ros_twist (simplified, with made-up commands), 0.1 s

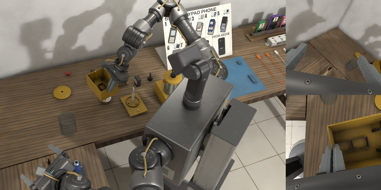R 462 -70 169, 15 41 -90, 93 -36 -1, 2. L 335 471 413, 90 -16 -40, -8 -97 21, 110. Base. Camera -173 770 1405, 31 -56 -77, -84 -55 7

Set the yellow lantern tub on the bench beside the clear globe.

right_twist: {linear: {x: -0.022, y: 0.083, z: -0.116}, angular: {x: -0.03, y: 0.02, z: 0.68}}
right_gripper: {position: 0.000}
left_twist: {linear: {x: 0.000, y: 0.000, z: 0.000}, angular: {x: 0.00, y: 0.00, z: 0.00}}
left_gripper: {position: 0.110}
cmd_vel: {linear: {x: 0.000, y: 0.000}, angular: {z: 0.00}}
